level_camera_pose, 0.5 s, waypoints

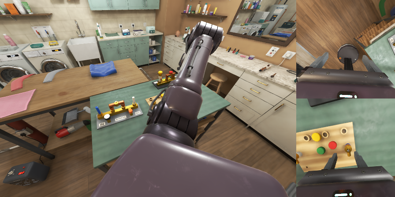R 267 514 648, -1 100 -1, 94 1 34, 54. L -427 281 -40, 0 100 0, 34 0 94, 110. Base. Head -70 44. Camera 615, 0 69 72, 100 0 0
R567628412499600499594501534054 L393570240500600500534500594110 B500500500 E500500

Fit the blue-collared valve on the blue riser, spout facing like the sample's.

R569631413500600499591500542054
